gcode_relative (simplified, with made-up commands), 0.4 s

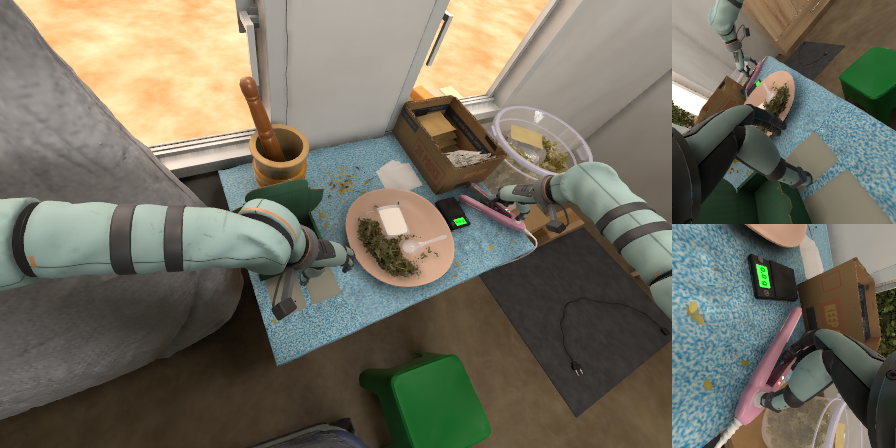R 578 -616 22, -6 -37 -93, 83 50 -26, 37, tips 10 4 104, 13 71 105, 5 37 62. L 498 -124 60, -1 0 -100, -15 99 0, 67, tips 13 1 105, 18 -79 105, 4 -79 106. Base. Head -17 30. Camera 341 -27 535, 46 -26 -85, -25 -95 15

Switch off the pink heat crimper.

T1 G91 G1 X1.0 Y-1.7 Z9.4 A-2.7 B2.0 C7.0 S26.6
T1 M100 (thumb) -4.8 -0.4 0.0
T1 M100 (index) 0.0 -4.0 0.0
